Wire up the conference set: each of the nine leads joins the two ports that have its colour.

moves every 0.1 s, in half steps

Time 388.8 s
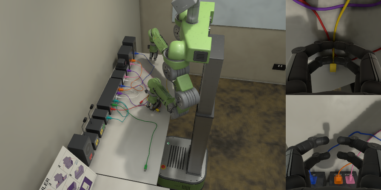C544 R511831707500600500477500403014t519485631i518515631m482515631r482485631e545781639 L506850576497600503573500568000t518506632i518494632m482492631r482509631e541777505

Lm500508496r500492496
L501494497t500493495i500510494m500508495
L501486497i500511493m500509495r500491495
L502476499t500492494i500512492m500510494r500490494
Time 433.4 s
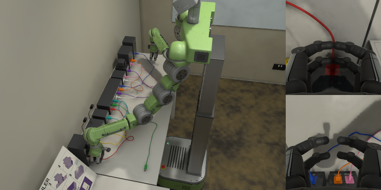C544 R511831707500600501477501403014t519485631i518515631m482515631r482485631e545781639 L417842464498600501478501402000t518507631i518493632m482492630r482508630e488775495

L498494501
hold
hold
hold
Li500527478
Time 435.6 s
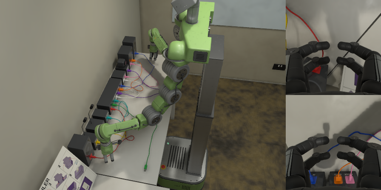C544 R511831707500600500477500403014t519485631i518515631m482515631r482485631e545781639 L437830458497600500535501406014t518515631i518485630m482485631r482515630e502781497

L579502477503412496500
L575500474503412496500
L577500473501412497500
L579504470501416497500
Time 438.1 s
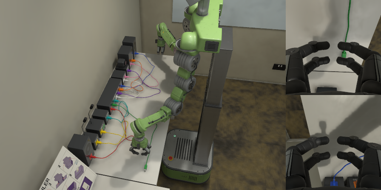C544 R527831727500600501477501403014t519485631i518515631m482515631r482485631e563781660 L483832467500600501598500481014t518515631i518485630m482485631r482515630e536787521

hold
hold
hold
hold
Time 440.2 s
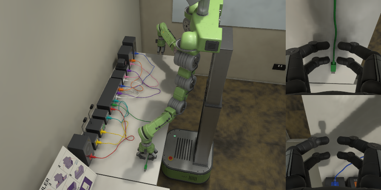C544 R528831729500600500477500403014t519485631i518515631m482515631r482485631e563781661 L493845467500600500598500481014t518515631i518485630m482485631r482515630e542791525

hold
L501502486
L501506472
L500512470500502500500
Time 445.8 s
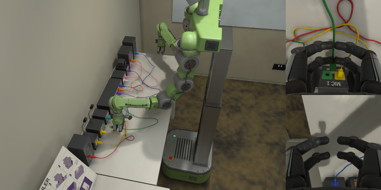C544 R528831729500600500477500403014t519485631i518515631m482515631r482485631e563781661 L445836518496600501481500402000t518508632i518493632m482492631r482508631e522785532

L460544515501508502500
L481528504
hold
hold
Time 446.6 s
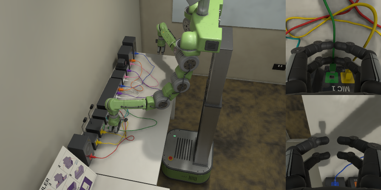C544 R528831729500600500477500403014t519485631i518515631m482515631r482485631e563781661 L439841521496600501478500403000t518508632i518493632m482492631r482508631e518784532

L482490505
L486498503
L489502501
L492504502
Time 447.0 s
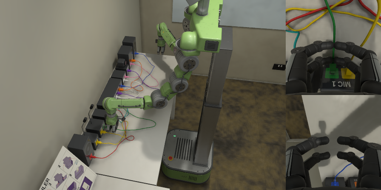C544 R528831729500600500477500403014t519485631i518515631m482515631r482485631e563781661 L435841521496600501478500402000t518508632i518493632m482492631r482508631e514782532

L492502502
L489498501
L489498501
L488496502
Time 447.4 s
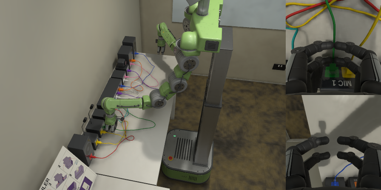C544 R528831729500600500477500403014t519485631i518515631m482515631r482485631e563781661 L433841522496600501479500402000t518508632i518493632m482492631r482508631e512782532

L489496501
hold
hold
L488496502
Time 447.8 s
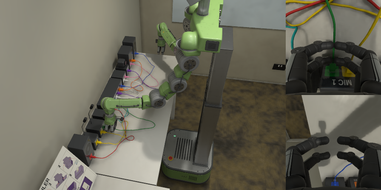C544 R528831729500600500477500403014t519485631i518515631m482515631r482485631e563781661 L433841522496600501479500402000t518508632i518493632m482492631r482508631e511781532

L480496505
L475494505
L472494504
Lt500494497i500508495m500507497r500494497
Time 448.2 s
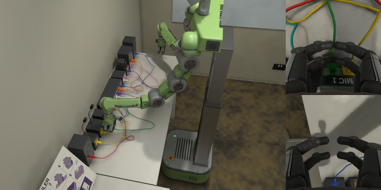C544 R529831729500600500477500403014t519485631i518515631m482515631r482485631e563781661 L431841523496600501479501402000t518508632i518493632m482491630r482508630e509780532

Lt500494496i500509494m500507496r500493496
Lt500493496i500510494m500508496r500492496
Lt500493495i500511493m500509495r500491495
L478494501t500492495i500512493m500510495
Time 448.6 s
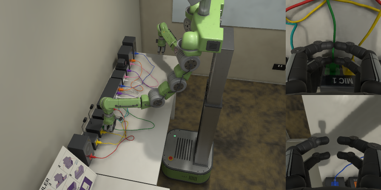C544 R529831729499600501477500403014t519485631i518515631m482515631r482485631e563781661 L431841523496600501479500402000t518508632i518493632m482491630r482508630e509780532

L476494502i500513492m500511494r500490494
L474494503t500491494i500513491r500489493
Li500514491m500512493r500488493
Lt500490493i500515490m500513492
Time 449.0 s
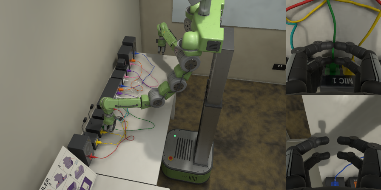C544 R529831728499600501477500403014t519485631i518515631m482515631r482485631e563781661 L431841523496600501479500402000t518508632i518493632m482491630r482508630e509780532

L480494502i500516489m500514492r500487492
L488494500m500514491r500486491
L493494499t500489492i500517488m500515491r500485491
L497496499t500488492i500518487m500516490r500484490
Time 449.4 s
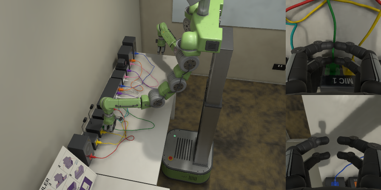C544 R528831729500600500477500403014t519485631i518515631m482515631r482485631e563781661 L431841523496600501479500402000t518508631i518493632m482492630r482508630e510780532

L497496499t500488491m500516489
Lt500487491i500519486m500517489r500483489
Li500520485m500518488r500482488
Lt500486490i500521485
Lt500487490
Lt500493493i500513490m500511492r500489492
Lt500506498i500497496m500497498r500503498
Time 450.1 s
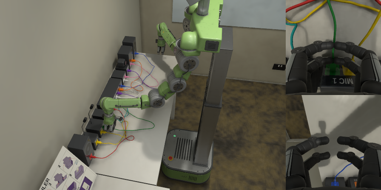C544 R528831729500600500477500403014t519485631i518515631m482515631r482485631e563781661 L431841523496600501478500402000t518508631i518494631m482492630r482508630e510781532

Lt500514500i500485499m500487500r500514500
Lt500516502i500482500m500484501r500516501
Lt500512502m500484502r500517502
Lt500504500i500493501m500493501r500516503
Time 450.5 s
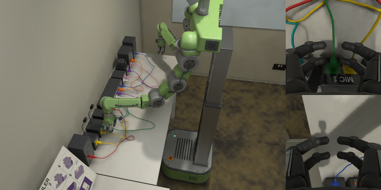C544 R528831729500600500477500403014t519485631i518515631m482515631r482485631e563781661 L431841523495600501478500402030t518524632i518477631m482476631r482521630e510780532

L500500496t500500499i500498500m500499500r500510501
Lr500509502
Lr500507502
Lr500505502
hold
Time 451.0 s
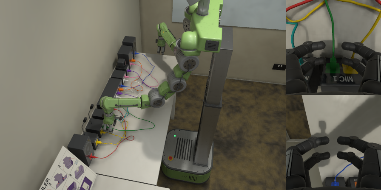C544 R528831729500600500477500403014t519485631i518515631m482515631r482485631e563781661 L431841523495600501478500402030t518523631i518477631m482477631r482526629e510780532

L503498496r500504503
L510480494r500503503
L525460491r500501502
L552452487501500497500r500496500
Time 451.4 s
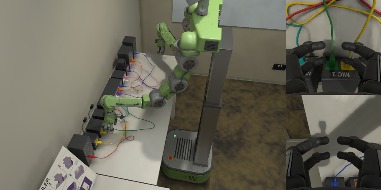C544 R528831729500600500477500403014t519485631i518515631m482515631r482485631e563781661 L434835522495600501478500402030t518523631i518477631m482477631r482528632e512781532

L577458482500500496500r500495499
L594474480499500494500r500495498
L602490477499500494500
L588498481
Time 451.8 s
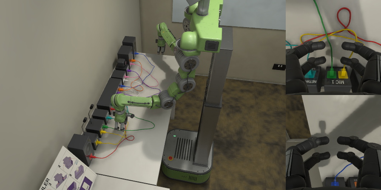C544 R528831729500600500477500403014t519485631i518515631m482515631r482485631e563781661 L454830517498600500479500402030t518523631i518477631m482477631r482523631e526785533

L565502485500500496500
L535502492
hold
hold
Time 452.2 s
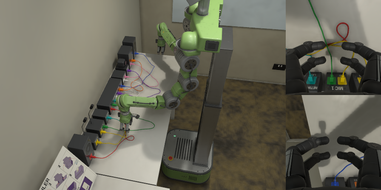C544 R528831729500600500477500403014t519485631i518515631m482515631r482485631e563781661 L460831516499600500479500402030t518523631i518477631m482477631r482523630e533786533

hold
R486494487
R465490474
R443492459499500498500
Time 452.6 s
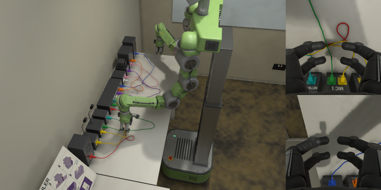C544 R523830725500600500477501403014t519485631i518515631m482515631r482485631e562781660 L460830516500600500479500402030t518523631i518477631m482477631r482523630e533786533

R426496450
R420498446499500498500
R419498445499500498500
R420498444499500498500
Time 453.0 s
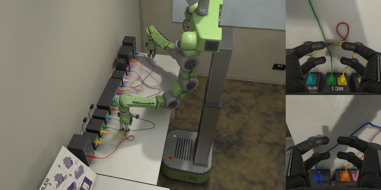C544 R505830714503600500477501403014t519485631i518515631m482515631r482485631e556780658 L460831516500600500479500402030t518523631i518477631m482477631r482523630e533786533

R421498445499500498500
R421498445499500498500
R421498445499500498500
R421502448
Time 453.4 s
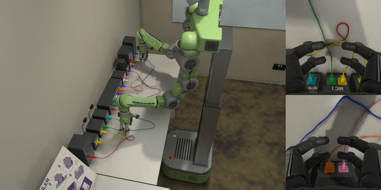C544 R487830702505600500477501403014t519485631i518515631m482515631r482485631e547779657 L460831516500600500479500402030t518523631i518477631m482477631r482523630e533786533

R424508453
R441518471498500501500
R460524490
R482516501
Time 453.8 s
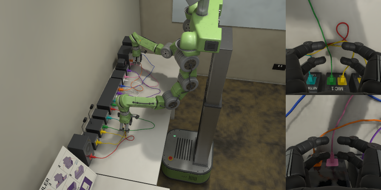C544 R475835697506600499477500403014t519485631i518515631m482515631r482485631e538777658 L460831516500600500479500402030t518523631i518477631m482477631r482523630e533786533

hold
hold
R504498500500500500500
R502498499
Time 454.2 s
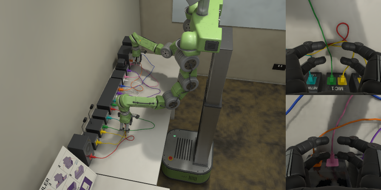C544 R476835697505600499477500403014t519485631i518515631m482515631r482485631e538777658 L460831516500600500479500402030t518523631i518477631m482477631r482523630e533786533

hold
hold
hold
R504498503
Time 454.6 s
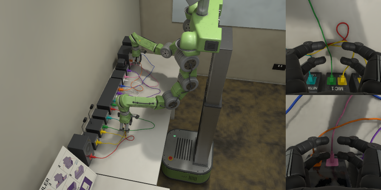C544 R475835697505600499477500403014t519485631i518515631m482515631r482485631e538777658 L460831516500600500479500402030t518523631i518477631m482477631r482523630e533786533

R505500504
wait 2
R502498499
hold
R500502500
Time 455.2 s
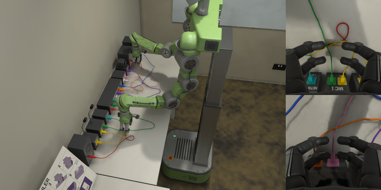C544 R475835698505600499477500403014t519485631i518515631m482515631r482485631e538777658 L460831516500600500479500402030t518523631i518477631m482477631r482523630e533786533

R490510503
R485520506
R489528504
R497526502
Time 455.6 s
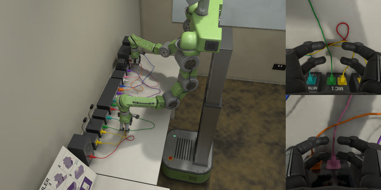C544 R473840699506600499477500403014t519485631i518515631m482515631r482485631e535776660 L460831516500600500479500402030t518523631i518477631m482477631r482523630e533786533

R501514502
hold
hold
hold
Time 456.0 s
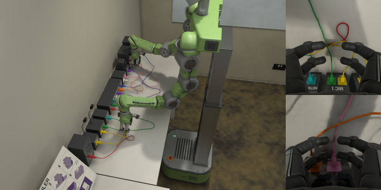C544 R473841699505600499477500403014t519485631i518515631m482515631r482485631e535776660 L460831516500600500479500402030t518523631i518477631m482477631r482523630e533786533

R502498499t500504500i500496500m500495500r500504500
Rt500505500i500495500r500505500
Ri500495500m500495500r500505500
Rt500504500i500495500m500495500r500505500
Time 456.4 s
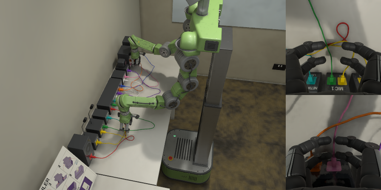C544 R473841699505600499477500403005t519490631i518511631m482510631r482490631e535776660 L460831516500600500479500402030t518523631i518477631m482477631r482523630e533786533

Rt500504500i500495500m500495500r500505500
Rt500504500i500495500m500499500r500505500
Rt500504500i500495500r500500499
Rt500502497i500496497m500494496r500505496
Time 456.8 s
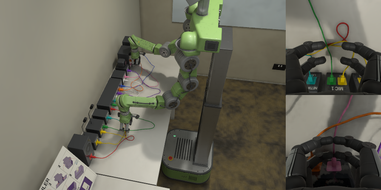C544 R473841699505600499477500403000t519494631i518506631m482509631r482492631e535776660 L460831516500600500479500402030t518523631i518477631m482477631r482523630e533786533

Rt500501498i500497497m500494497r500504497
Rt500501498i500497498m500494498r500505498
R502498499t500504498i500494497m500490496r500509496
Ri500493497m500490495
Rt500505497i500492496m500489494r500510494
R498498501t500505497i500492495m500489493r500511494
R492498502t500506497i500491495m500488493r500512493
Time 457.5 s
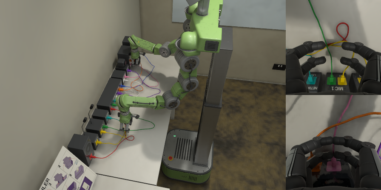C544 R473841699506600499477500403000t519494630i518505630m482508632r482492631e535776660 L460831516500600500478500402030t518523631i518477631m482477631r482523630e533786533

R486496503t500506496i500491494m500487492r500513492
R480494505t500507496i500490494m500486492r500514492
R473492506501498502500t500507495i500489493m500486491r500514491
R472492507m500485490r500515490
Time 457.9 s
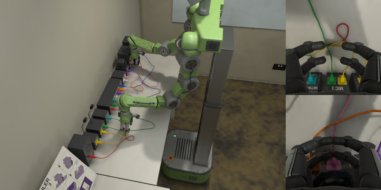C544 R472841699506600498477500403000t519494630i518505630m482508632r482491632e533774661 L460830516499600500478500402030t518523631i518477631m482477631r482523630e533786533

Rt499508494i500488492m500484489r500516489
Ri500487492m500483489r500517489
Rt500508495i500488492m500484489
Rt500503498i500495497m500490494r500511494
Rt500499499i500500499m500495497r500506497
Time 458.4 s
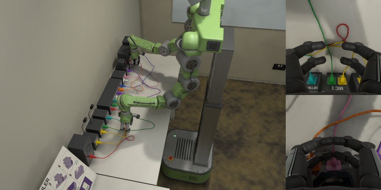C544 R472841699506600498477500403000t518494630i518505630m482508632r482491632e532774661 L461830516499600500478500402030t518523631i518477631m482477631r482523630e533786533

R474490507
R478490505t500499499i500500499
R484492504
R492496502t500501500
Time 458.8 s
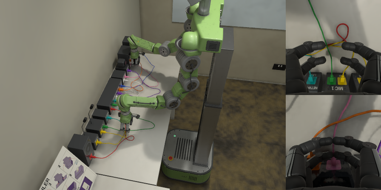C544 R472841699505600499477500403000t518492629i518506629m482508632r482491632e533775661 L460830516499600500479500402030t518523631i518477631m482477631r482523630e533786533

R497498502t500506497i500492495m500488492r500513492
R500498500t500512493i500484489m500479485r500521485
R502498499t500512491i500482487m500477483r500523483
R502498499t500507495i500489492m500483488r500518488
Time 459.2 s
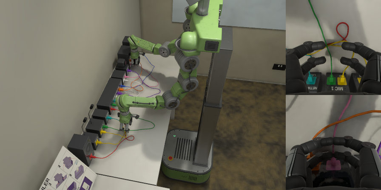C544 R472841699505600499478500403000t518495628i518505628m482508631r482491631e534776660 L459831516500600500479500402030t518523631i518477631m482477631r482523630e533786533

Rt500505497i500491495m500486491r500515491
Rt500511493i500483488m500478483r500523483
Rt500513490i500479484m500474479r500526479
Rt500514490r500527479
Ri500478484
hold
R504496500t501514490
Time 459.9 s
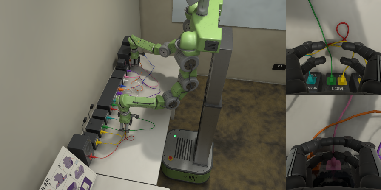C544 R472841699505600499478500403000t518495629i518505629m482508631r482492631e535776660 L460831516500600500479500402030t518523631i518477631m482477631r482523630e533786533

hold
hold
Ri500478483
R506498499
hold
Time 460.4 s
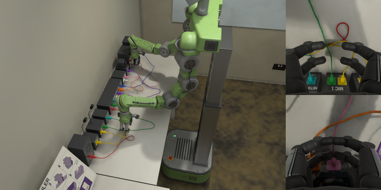C544 R472841699505600499478500403000t519495629i518505629m482508631r482492632e535776660 L460831516500600500479500402030t518523631i518477631m482477631r482523630e533786533

hold
R505498497
hold
hold
R502498499r500526479
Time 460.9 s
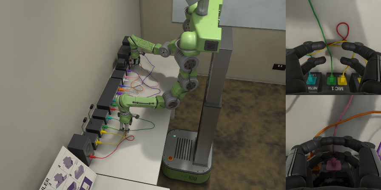C544 R472841699505600499478500403000t519495629i518505629m482508631r482492631e535776660 L460831516500600500479500402030t518523631i518477631m482477631r482523630e533786533

R500498500t499508493i500485489m500481485r500519485
Rt500495501i500502498m500498495r500502495
R502494499t500484503i500516502m500513499r500487499
R510476497t500483503i500519502m500516499r500484499
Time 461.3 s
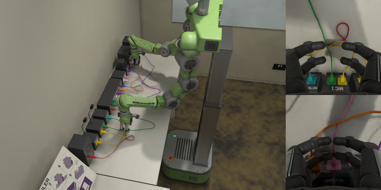C544 R472840699505600499478500403010t519485631i518511629m482512629r482487629e535776660 L460831516500600500478500402030t518523631i518477631m482477631r482523630e533786533

R526458493m500516501r500484501
R550452488501500502500t500495500i500508501m500508501r500492501
R574454484500500504500t500499499m500502500r500498500
R591470479500500504500r500501500
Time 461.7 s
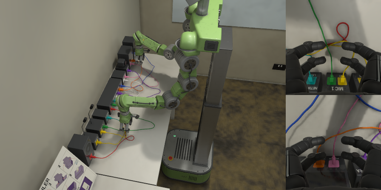C544 R484830697502600500478500403030t519477631i518523631m482524630r482476630e544779656 L460831516500600500478500402030t518523631i518477631m482477631r482523630e533786533

R597490478500500504500m500499500
R583500481
R561502486500500500500
R533502493500500500500
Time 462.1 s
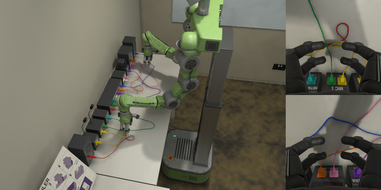C544 R499830693500600501478501403030t519477631i518523631m482523630r482477630e558783648 L460831516500600500479500402030t518523631i518477631m482477631r482523630e533786533

R512502498
hold
hold
hold
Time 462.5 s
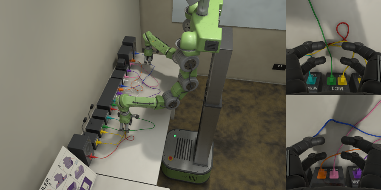C544 R500830693500600500478500403030t519477631i518523631m482523630r482477630e559784647 L460831516500600500478500402030t518523631i518477631m482477631r482523630e533786533

hold
R502500499
R502502499
hold
